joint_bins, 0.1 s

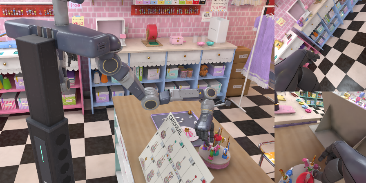R joints 41 48 20 45 -55 -102 134, 291 -661 129, -5 -35 -94, -99 11 1, 14, tips 15 27 124, 15 67 125, 6 45 72, -10 40 66, -22 40 58. L joints 21 27 11 122 1 -112 -9, 411 368 289, 0 0 -100, -92 -39 1, 96, tips 15 12 123, 21 -106 124, 4 -106 125, -13 -107 122, -28 -104 102. Torso joints 687. Base. Camera -703 -842 858, 77 47 -44, 53 -85 3

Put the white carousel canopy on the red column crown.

128 129 127 132 127 124 124 38 128 128 128 128 128 128 128 128 129 128 128 128 128 128 128 128 128 128 128 128 128 128 255 128 128 128 128 128 128 128 128 128 128 128 128 128 128 128 128 128 128 128
